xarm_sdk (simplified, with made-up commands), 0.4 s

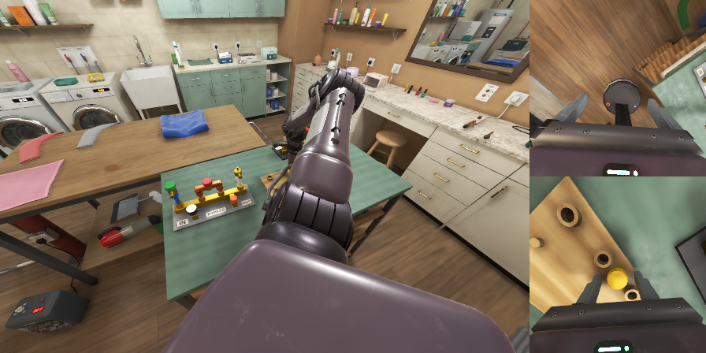R 177 -750 23, 0 0 -100, 24 -97 0, 60. L 469 100 334, 0 0 -100, 0 -100 0, 110. Base. Head -70 44. Camera 81 -81 615, 24 -68 -69, -94 -34 0
right.set_servo_cartesian([176.9, -750.2, 22.5, -179.8, -0.2, 13.9])
right.set_gripper_position(461)
left.set_servo_cartesian([469.4, 100.4, 333.8, -179.9, 0.1, 0.0])
left.set_gripper_position(850)
base.move(0.0, 0.0, 0.0)
head.move(-70.4, 43.6)

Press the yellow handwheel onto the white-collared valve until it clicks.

right.set_servo_cartesian([176.9, -750.6, 21.8, -179.7, -0.1, 13.9])
right.set_gripper_position(167)
left.set_servo_cartesian([469.7, 99.9, 333.8, -180.0, 0.1, 0.0])
base.move(-0.1, -0.1, 0.0)
